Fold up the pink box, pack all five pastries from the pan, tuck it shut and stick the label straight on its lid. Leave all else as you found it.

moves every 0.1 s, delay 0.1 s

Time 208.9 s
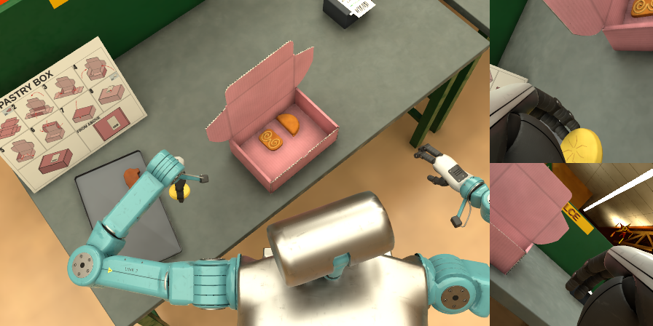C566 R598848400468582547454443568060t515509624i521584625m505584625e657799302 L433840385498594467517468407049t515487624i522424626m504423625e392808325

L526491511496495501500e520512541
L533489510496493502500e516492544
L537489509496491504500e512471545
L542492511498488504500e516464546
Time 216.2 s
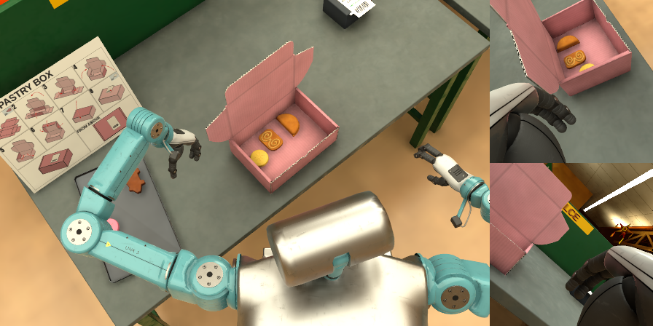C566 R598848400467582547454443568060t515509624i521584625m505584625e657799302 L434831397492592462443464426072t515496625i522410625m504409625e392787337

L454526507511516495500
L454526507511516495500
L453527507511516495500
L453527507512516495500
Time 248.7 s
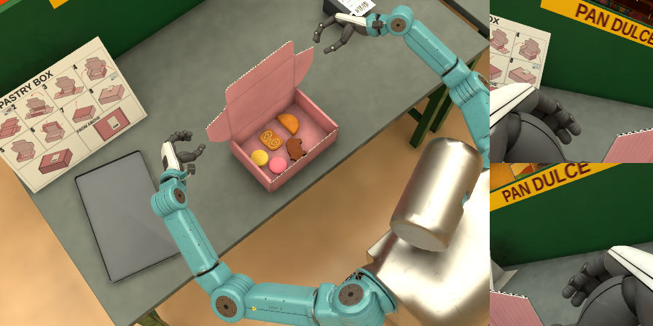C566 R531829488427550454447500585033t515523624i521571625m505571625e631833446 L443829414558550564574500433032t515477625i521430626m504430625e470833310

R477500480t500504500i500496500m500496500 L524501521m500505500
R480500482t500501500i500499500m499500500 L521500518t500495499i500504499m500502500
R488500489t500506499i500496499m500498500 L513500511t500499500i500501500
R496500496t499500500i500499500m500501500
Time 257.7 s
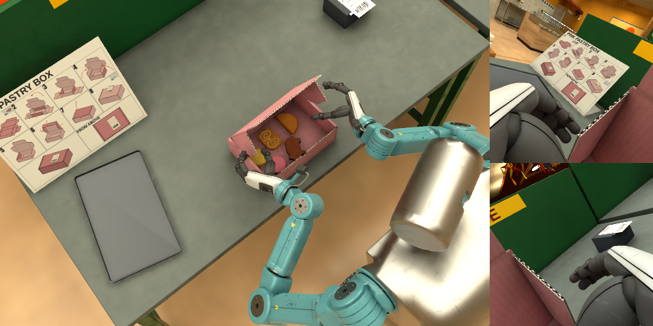C566 R531842449410531532534500594096t515490624i521602625m504604625e627861425 L482842409484531594599500517038t515480625i521426626m504427626e491861308

hold
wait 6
R501500499 L501500499
R503500497 L502499497
R512501491 L508495488
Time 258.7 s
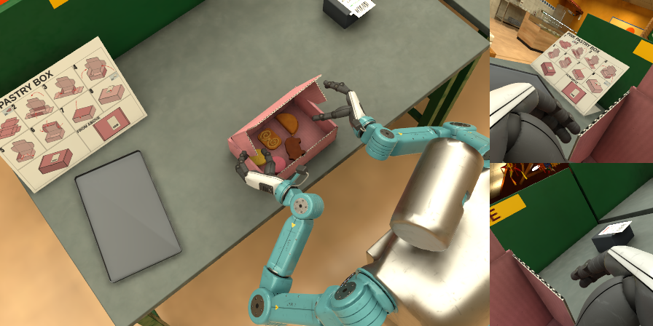C566 R531842449410531532534500594096t515488623i521605624m504606625e627861425 L482842408484531594599500517038t515480625i521427626m504427626e491861308

R522502487500499499500e519501500 L513489481498502502500e495498491
R527502493500495498500e535494507 L510478484494506506500e485488494
R528504503500490497500e549484513 L502469491491510509500e477479500
R525505514500485497500e559471518 L496464496489511510500e474473502
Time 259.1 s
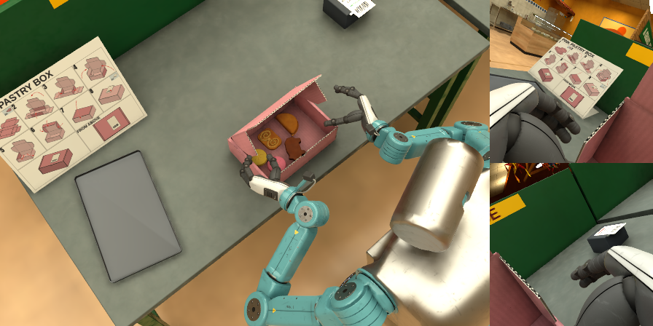C566 R541843446409533526527500596096t515488623i521605624m504606625e641859427 L486833402489537592599508509038t515480625i521427626m504427626e486857306

R521505520500483496500 L494464496489511510500e474470502
R517504522499482496500 L492463497489512510500e475467500
R513505522499481496500 L490464496489512511500e476466498
R508505521500481496500 L489464496489511511500e478465497
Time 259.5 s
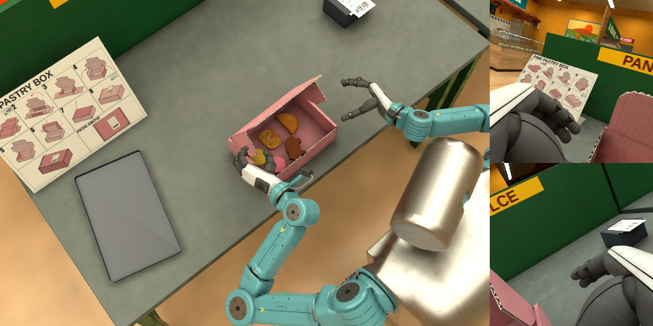C566 R548845452407538505505499600096t515488623i521605624m504606625e659846432 L483820400496548587597522492038t515480625i521427626m504427626e478847307

R503506521501482496500 L490464497489511510500e481464498
R499505520501482496500 L494463500489512510500e484464503
R496506519501482496500 L498463503489512510500e486465508
R492507518502481496500 L502463507490512511500
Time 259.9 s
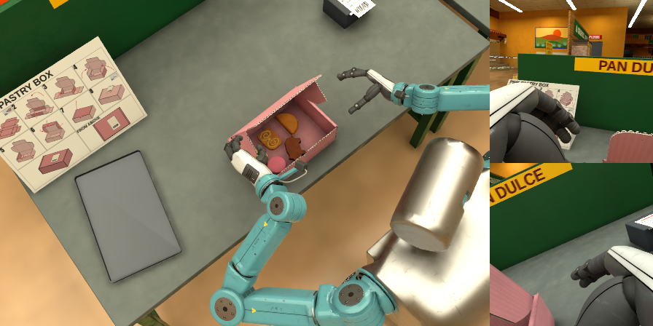C566 R549848460412543480478499597096t515488623i521605624m504606625e669830436 L480806399501562579590534472038t515480625i521427626m504427626e469832307

R490506516502482497500 L506464509490511510500
R491504513502486498500 L510474511492508508500
R493503510501490499500 L511484511494506506500
R494504508501492498500 L511489510495505505500
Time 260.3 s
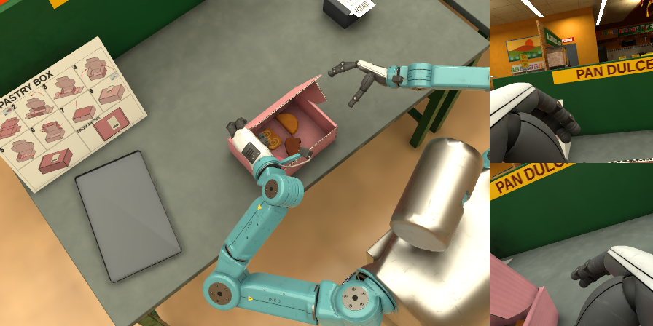C566 R546850465420547462456498590096t515488623i521605624m504606625e665821442 L483793403502572570580541455038t515480625i521427626m504427626e467819315

R494503507501493498500 L512489510496505504500
R493503510501492498500 L516492514496505504500
R490504513502488497500e481509506 L524496520495505505500
R488505512502485497500e476516505 L531500526495506505500
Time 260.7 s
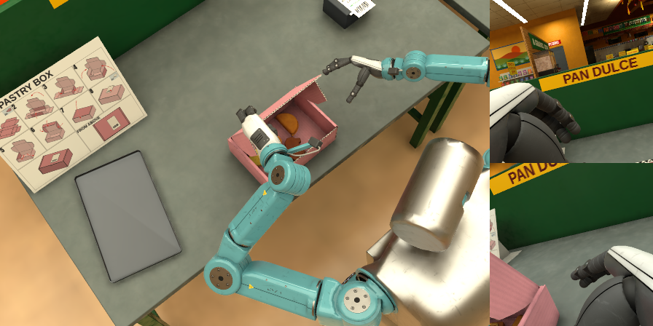C566 R543852469427550453446498584096t515488623i521605624m504606625e660817445 L489790408502576565573543447038t515480625i521427626m504427626e468813323

R486505513502483498500e468519505 L537501530495506505500
R485506514502482498500 L540501531494506506500
R484507514502482497500 L541502532494506506500
R482509513503482497500 L539504533494506506500e522485534
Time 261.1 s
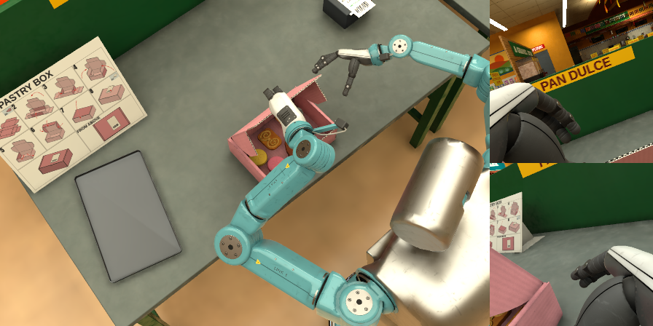C566 R538854474443553438426499567096t515488623i521605624m504606625e646824448 L505790420501582558564544437038t515480625i521427626m504427626e474807338

R478510508503484497500 L535511534496505504500e519486526
R474513501502488498500 L527517533498503502500e515489519
R473515494501493498500 L515513521e508495510
R475515490 L505505508
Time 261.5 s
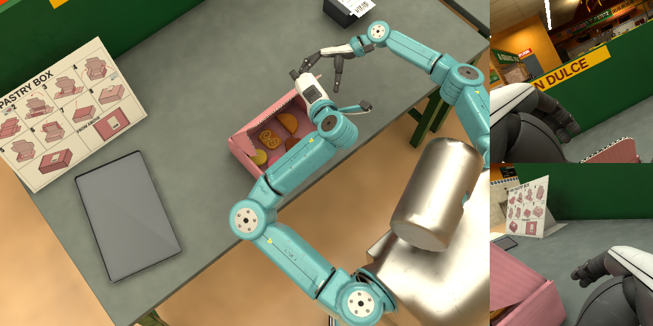C566 R528860475459557428413500550096t515488623i521605624m504606625e619827448 L519796434500585553558543431038t515480625i521427626m504427626e484801350

R485508493
R495503497
hold
hold
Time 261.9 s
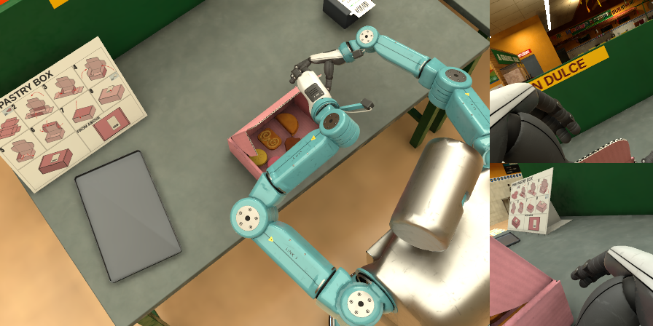C566 R524862473460557429413500549096t515488623i521605624m504606625e615827447 L520796434500585553558543431038t515480625i521427626m504427626e484801350

hold
hold
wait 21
R495502490500501500500 L492509507500501500500t500493500i500506500m500506500
R490503480 L485518513499502500500
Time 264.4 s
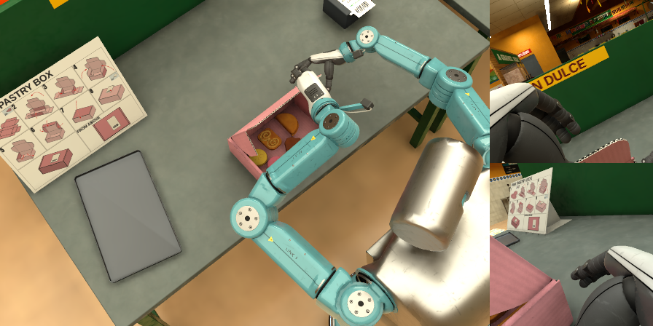C566 R524862473459557429413500550096t515488623i521605624m504606625e617828447 L519796434500585553558543431038t515480625i521427626m504427626e483802350

R492503478500501500500 L486523512i500506500m500506500
R496501483 L491522509t500496499i500503499m500502499
R499501490 L496514505t500490497i500507498m500503498
Lt500499500i500501500m500501500
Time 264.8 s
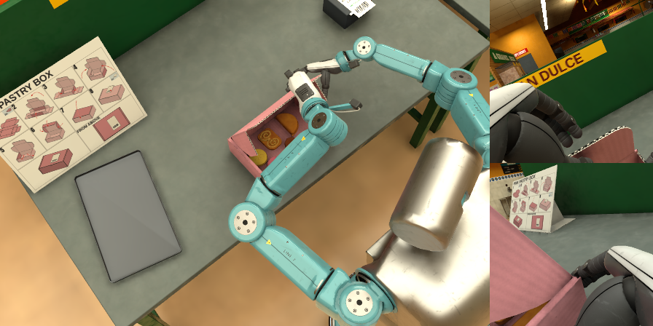C566 R521863466459557429414500551096t515488623i521605624m504606625e620830448 L515804439501585552557543430024t515473625i521433625m504433625e482807349

R500500499
Li500498501
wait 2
Lt500496500i500503500m500503500
Lt500494500i500505500m500505500
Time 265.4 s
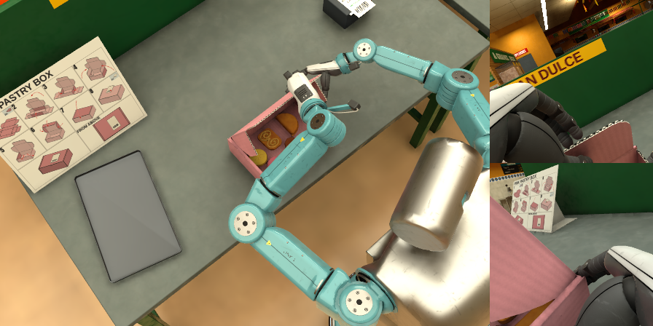C566 R521863465459557429414500551096t515488623i521606624m504606625e621830447 L514805439501585553557543430022t515471625i521435625m504434625e482808348

Lt500494500i500505500m500505500
Lt500495500i500505500m500505500
Lt500495500i500505500m500505500
Lt500494500i500506500m500505500
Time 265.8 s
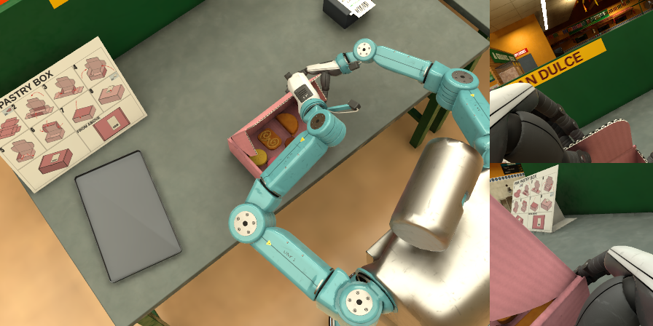C566 R521863465459557429414500551096t515488623i521606624m504606625e621830447 L514805439501585553557543430008t515465625i521442626m504441626e482808348

Lt500494500i500506500m500506500
Lt500494500i500506500m500506500
Lt500497499i500502499m500501499
Lt501488496i499507497m500502498
